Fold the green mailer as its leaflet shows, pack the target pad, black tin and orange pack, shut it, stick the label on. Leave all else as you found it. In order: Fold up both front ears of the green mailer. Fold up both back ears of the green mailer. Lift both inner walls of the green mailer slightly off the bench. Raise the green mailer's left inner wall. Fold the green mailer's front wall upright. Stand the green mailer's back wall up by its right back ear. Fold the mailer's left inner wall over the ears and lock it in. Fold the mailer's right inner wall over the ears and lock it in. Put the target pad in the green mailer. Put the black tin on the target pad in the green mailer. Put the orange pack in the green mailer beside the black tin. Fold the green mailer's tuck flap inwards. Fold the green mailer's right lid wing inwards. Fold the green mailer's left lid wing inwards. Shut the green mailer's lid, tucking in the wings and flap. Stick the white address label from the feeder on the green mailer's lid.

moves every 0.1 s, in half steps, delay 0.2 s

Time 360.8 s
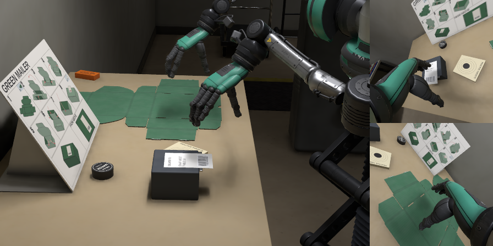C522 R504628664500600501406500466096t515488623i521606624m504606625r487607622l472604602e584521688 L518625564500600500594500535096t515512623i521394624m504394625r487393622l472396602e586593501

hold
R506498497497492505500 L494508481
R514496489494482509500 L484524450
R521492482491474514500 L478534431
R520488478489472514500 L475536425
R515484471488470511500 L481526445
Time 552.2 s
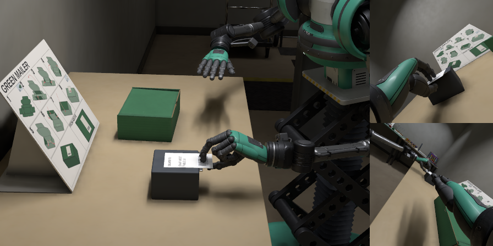C522 R526639654490590457482456412029t556604574i527643597m504653602r482647596l460623585e581612765 L513646547417555502555583499012t515469624i524440625m506443626r490460566l478461560e641642582

Lt500496500i500505500m500500499
Lt500496500i500505500
Lt500496500i500500499
Lt500496500i500500499
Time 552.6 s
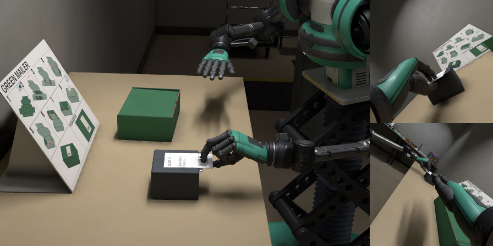C522 R526639654490590457482456412029t556604574i527643597m504653602r482647596l460623585e581612765 L513646547417555502555583499005t515464624i524445626m506443625r490460566l478461560e641642582

Lt500499500i499503499
Lt500496498i499507499m500503499r500500499l501499499e489506518
Lt501491497i498509498m500505498r500500497l501500497e479512537
Lt501488496i498509497m500506497l501500497e472514544
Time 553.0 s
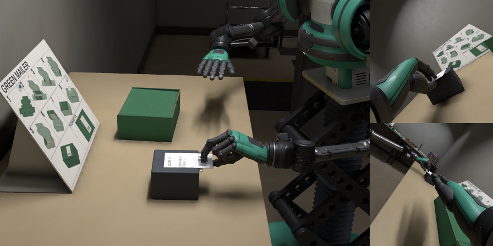C522 R526639654490590457482456412029t556604574i527643597m504653602r482647596l460623585e581612765 L513646547417555502555583499004t515463624i524445626m506444625r490460566l478461559e640643583

Lr500500497l501500497
Lt501491497m499506497r500500497l501499497e489504516
L500504500500500500500t501492497r500500497
Lr500500497l500500498
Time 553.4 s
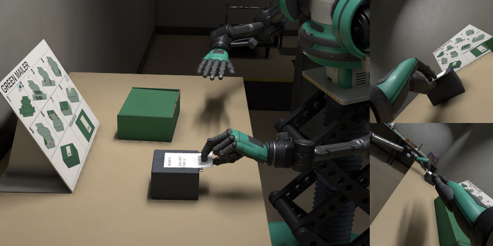C522 R526639654490590457482456412029t556604574i527643597m504653602r482647596l460623585e581612765 L513645547416555502555584499000t515460623i524446626m506445625r490460562l479461555e635645590

Lm500505498r500499497l500500498
hold
L502500500
L506492499r499499498l500499499e517496482
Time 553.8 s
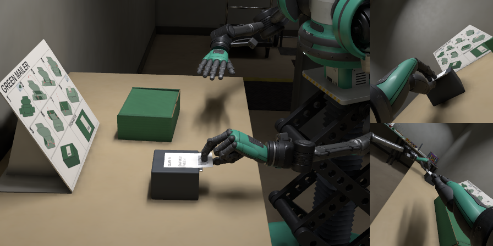C522 R526639654490590457482456412029t556604574i527643597m504653602r482647596l460623585e581612765 L513645547416554502554584499000t515460623i524446626m506445624r490460558l479460553e635645591

L510484500e526492475
L514480499i498509496r500499499l500499499e528490476
L518466498i498508497r500499499l500499499e534484467
L520448500i499506498e539480458
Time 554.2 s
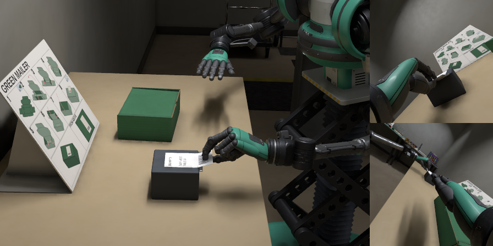C522 R526639654490590457482456412029t556604574i527643597m504653602r482647596l460623585e581612765 L515643547416555502555584499000t515459623i523448625m506447624r490459557l478459552e639644587

L520432500m500504498r500499499e539478458
L520422500
L520418500
L516424501
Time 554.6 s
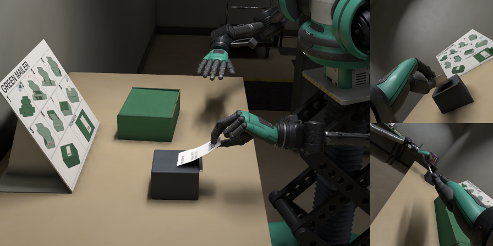C522 R526639654490590457482456412029t556604574i527643597m504653602r482647596l460623585e581612765 L519629547417555502555583499000t515459623i524449625m507447624r490458556l478458551e647639577

L510444500
L504472501
hold
hold
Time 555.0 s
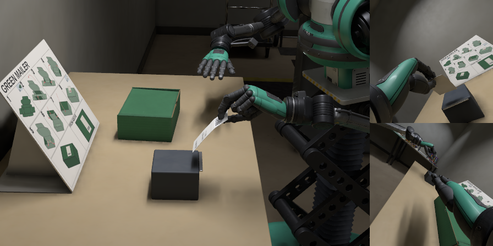C522 R526639654490590457482456412029t556604574i527643597m504653602r482647596l460623585e581612765 L522617547417555502555583499000t515459623i524449625m507447624r490457556l478458551e650636572

hold
hold
B499499500
B497494501
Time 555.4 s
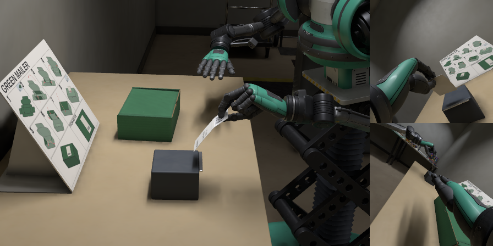C522 R526639654490590457482456412029t556604574i527643597m504653602r482647596l460623585e581612765 L522617547417555502555583499000t515459623i524449625m507447624r490457556l478458551e650636572

B494486503
B490478505
B487471506
B484465507
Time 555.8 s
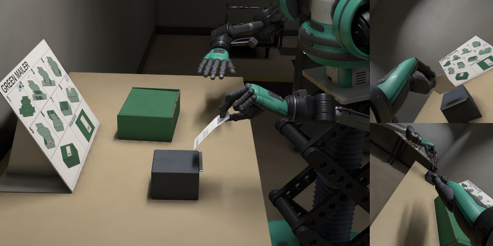C522 R527640658491590457482456412029t556604574i527643597m504653602r482647596l460623585e582612770 L524618551417555501555583500000t515459623i524449625m507447624r490457556l478458551e652636578

B482460508
B481457509
B480455510
B479454510
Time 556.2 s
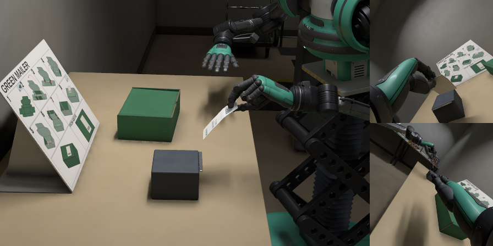C522 R532639675491590457485456412029t556604574i527643597m504653602r482647596l460623585e583612787 L530617568416555499555584501000t515459623i524449625m507447624r490457556l478458551e658636597

B480455509
B481458508
B482462508
B484466507
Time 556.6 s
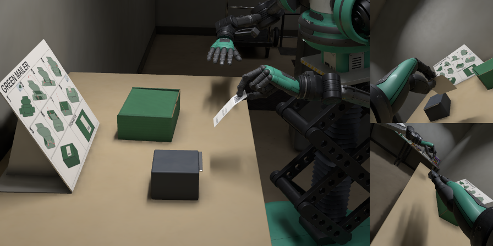C522 R536639694493590456487455411029t556604574i527643597m504653602r482647596l460623585e584612807 L538617587417555497555584502000t515459623i524449625m507447624r490457556l478458551e664636619

B488472506
B491479505
B494486503
L499502494
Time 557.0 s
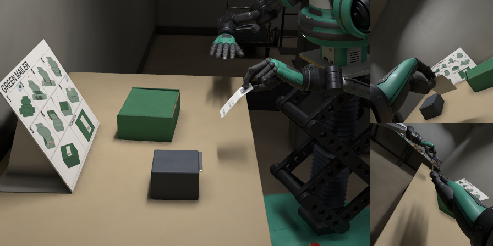C522 R538639706494589456489455411029t556604574i527643597m504653602r482647596l460623585e584612820 L542617599417555495555584503000t515459623i524449625m507447624r490457556l478458551e668636633

hold
hold
hold
hold
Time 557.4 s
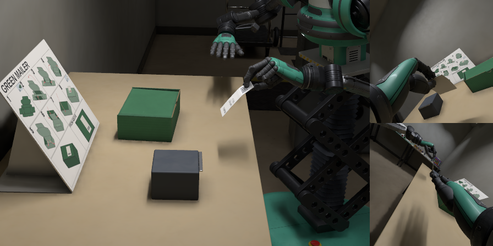C522 R538639706494590456489456411029t556604574i527643597m504653602r482647596l460623585e584612821 L542617599417555495555583504000t515459623i524449625m507447624r490457556l478458551e668636635

hold
hold
hold
R468504492504500499500 L473502520502502500500t502492498m499505498
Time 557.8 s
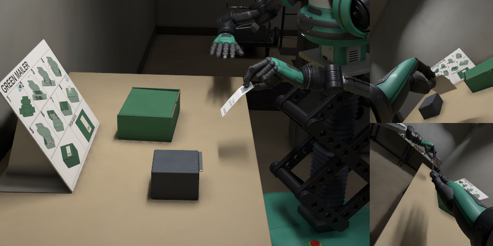C522 R538639707494590456489456411029t556604574i527643597m504653602r482647596l460623585e584612821 L542617600417555495555583503000t515459623i524449625m507447624r490457556l478458551e668636635

R434510486506502499500 L445502543
R409512481508504498500 L426502559502502500500
R396514480510504498500 L417502567504504501500e417538533
R392514478512502498500 L414500570504504501500
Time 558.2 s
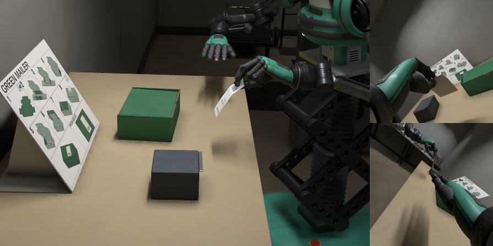C522 R526641704494591460487460409029t556604574i527643597m504653602r482647596l460623585e577618814 L532618608417555497555583504000t515459623i524449625m506447624r490457556l478458551e660640635

R394514478512502500500 L414500572504504499500e413526535
R394514478510504500500 L414500572504504499500e423512515
R391514476510506500500 L414500572504504501500e429504502
R391516476510504500500 L414502572504504501500e429500500
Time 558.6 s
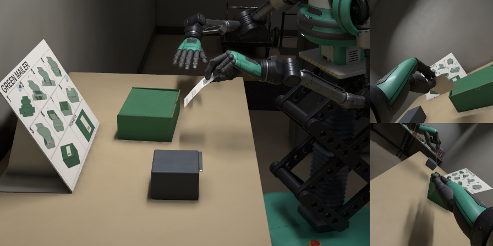C522 R503645699495595468485468407029t556604574i527643597m504653602r482647596l460623585e562621798 L513618623417555501555583505000t515459624i524449625m506447624r490457556l478458551e641645642

R394516478510504500500 L412506570504504501500e427498502
R405514482508504500500 L412510570504504499500e427494502
R424510484508504500500 L415512568504504499500e429490504
R458506492 L426516561504504499500e439488510
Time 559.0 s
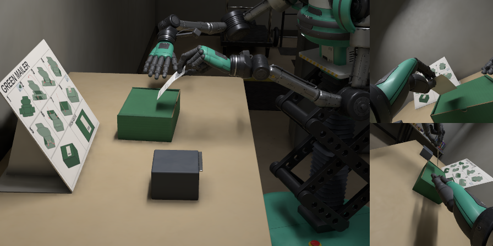C522 R480648695496597476482475405029t556604574i527643597m504653602r482647596l460623585e550617781 L494619639417555505555583505000t515459624i524449625m506447624r490457556l478458551e625645642

R485500499 L441516550504504499500e451490518
L467510531e472494516
R500500502 Le491498508
hold
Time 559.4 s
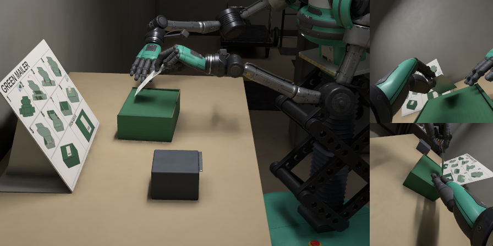C522 R475649694496597478481477404029t556604574i527643597m504653602r482647596l460623585e547615776 L481622649417556508556583506000t515459624i524449625m506447624r490457556l478458551e614643645

hold
hold
hold
Le502498487
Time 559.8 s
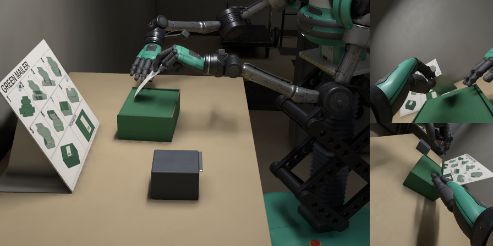C522 R475649694495597478481477404029t556604574i527643597m504653602r482647596l460623585e547615776 L481622649417556508556583506000t515459624i524449625m506447624r490457556l478458551e614643645

Le502494467
Le501492453
Le501488451
L500500500e501486451
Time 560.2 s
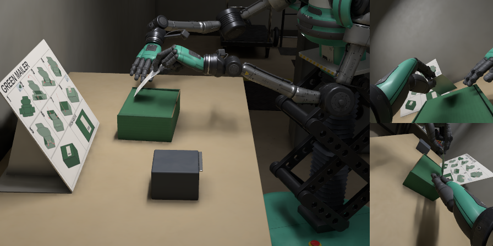C522 R475649694495597478481477404029t556604574i527643597m504653602r482647596l460623585e547615776 L481622649417555508556583506000t515459624i524449625m506447624r490457556l478458551e615642639

Le499482451
Le499482451
Le497478452
L500500502e495476452
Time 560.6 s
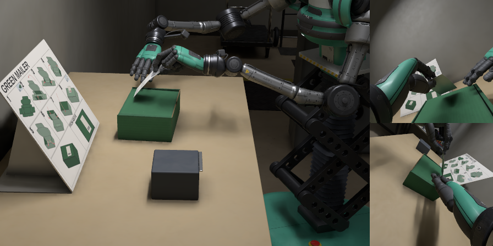C522 R475649694495597478481477404029t556604574i527643597m504653602r482647596l460623585e547615776 L481622649417555508556583506000t515459624i524449625m506447624r490457556l478458551e614638629

L500498502500502500500e495472452
Le493468453
Le495476466
hold
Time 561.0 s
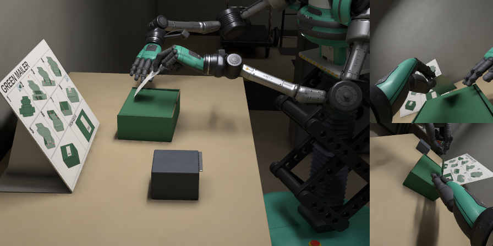C522 R475649694495597478481477404029t556604574i527643597m504653602r482647596l460623585e547615776 L481622649417555508556583505000t515459624i524449625m506447624r490457556l478458551e613632619

L500500500
hold
hold
L502514500498500500500
L504530497494502501500t501491497
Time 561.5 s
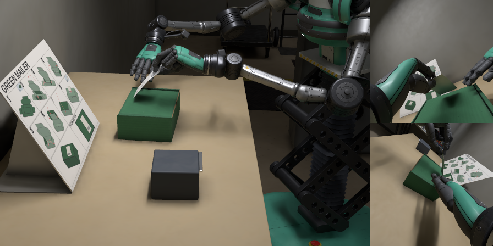C522 R475649694495597478481477404029t556604574i527643597m504653602r482647596l460623585e547615776 L481623649417555508556583506000t515459624i524449625m506447624r490457556l478458551e613631617

L504538497
L504538497
L506538501
R499498496 L508538498
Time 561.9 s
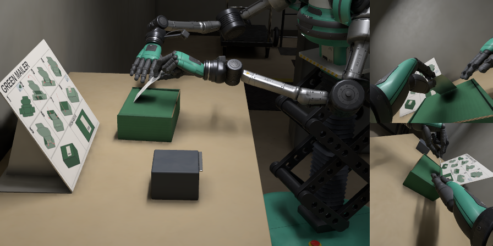C522 R475649694495597478481477404029t556604574i527643597m504653602r482647596l460623585e547615776 L482629649417555507556583503000t515459623i524449625m506447624r490457556l478458551e616635621

R497500476 L512534500
R497502456 L514530499
R497506442 L510520498
R496508436
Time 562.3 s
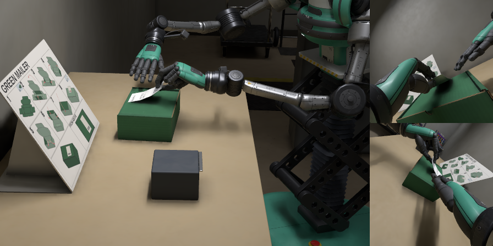C522 R474649691496597478481477404029t556604574i527643597m504653602r482647596l460623585e546615772 L484637649417555507556583503000t515459623i524449625m506447624r490457556l478458551e620639627

R498514439
R501520451
R500522471 L500498500
R500524490
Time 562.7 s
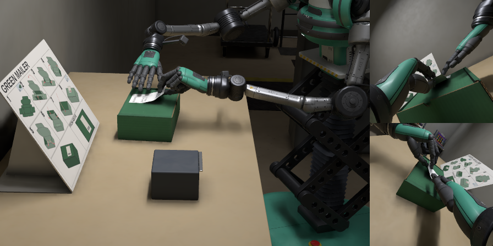C522 R474652677496597478481477404029t556604574i527643597m504653602r482647596l460623585e544613761 L485639649417555507556583503000t515459623i524449625m506447624r490457556l478458551e620639628

R500526500
R500528502
R500534502i499498502m500499502
R502538502m500499502r500498502
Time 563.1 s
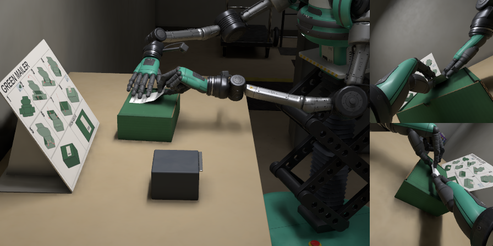C522 R473657675495597477481476405031t556604574i528646594m504655600r482647596l460623585e545614759 L484639649417555507556583503000t515459624i524449625m506447624r490457556l478458551e620639628

R502532502i499495506r500498502
Rm500495507
R502524502i499493509m500494508r500496505
Ri499492510m500492510r500495506
